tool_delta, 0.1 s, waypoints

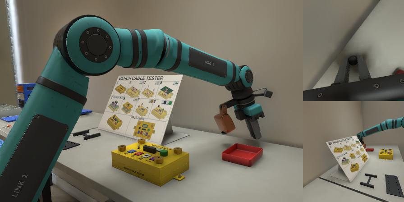R 383 243 814, 34 94 5, 15 0 -99, 20. Camera 281, 0 13 99, 100 3 0

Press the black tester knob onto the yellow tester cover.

R484505460500500501490
